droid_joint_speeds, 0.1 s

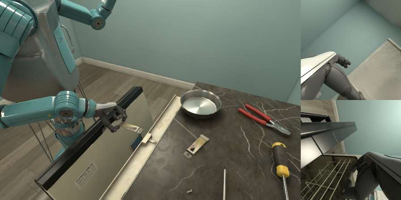R joints -38 13 25 135 43 -43 -74, 307 -370 25, 50 -43 -75, 69 72 4, 14, tips 17 27 106, 17 66 108, 6 45 63. L joints 56 19 -6 100 76 -57 67, 566 111 507, 1 -100 9, -100 -2 -8, 96, tips 15 12 123, 21 -106 124, 4 -106 125. Torso joints 356. Camera 293 -885 546, 19 76 -62, 96 -28 -4

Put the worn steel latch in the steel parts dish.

[0.01, 0.00, 0.03, 0.01, 0.03, -0.03, 0.00, 1.00, 0.000, 0.000, 0.000, 0.000, 0.000, 0.000, 0.000, 0.000, 0.000, -0.01, 0.00, 0.00, 0.00, 0.00, 0.01, -0.01, 0.00, 0.000, 0.000, 0.000, 0.000, 0.000, 0.000, 0.000, 0.000, 0.000, 0.004]
